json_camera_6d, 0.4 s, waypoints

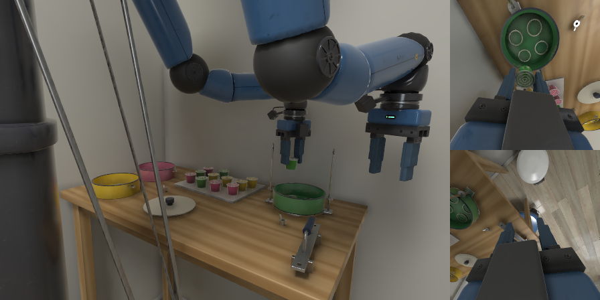R 333 41 541, -2 98 19, 51 17 -84, 50. L 205 30 828, -2 98 19, -89 7 -45, 40. Base. Camera 317, 2 -98 -19
{"right": {"position": [0.333, 0.041, 0.541], "rotation": [0.859, -0.078, 0.506, 0.512, 0.169, -0.842], "gripper": 0.050}, "left": {"position": [0.205, 0.030, 0.828], "rotation": [0.455, 0.181, -0.872, -0.890, 0.068, -0.451], "gripper": 0.040}, "base": [0.000, 0.000, 0.000]}

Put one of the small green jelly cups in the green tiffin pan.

{"right": {"position": [0.332, 0.041, 0.541], "rotation": [0.859, -0.078, 0.506, 0.512, 0.170, -0.842], "gripper": 0.050}, "left": {"position": [0.232, 0.083, 0.763], "rotation": [0.345, 0.187, -0.920, -0.938, 0.049, -0.342], "gripper": 0.038}, "base": [0.000, 0.000, 0.000]}
